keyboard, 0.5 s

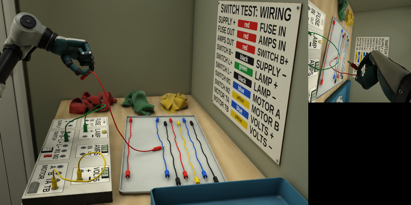R -197 225 962, 62 68 -38, 56 -6 82, 0, tips 18 37 107, 19 52 108, 6 45 63, -10 43 56, -22 42 51. Base. Camera 503, 0 31 95, 100 0 0

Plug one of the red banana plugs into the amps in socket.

> d13 f41 s12 k2 q2 l2
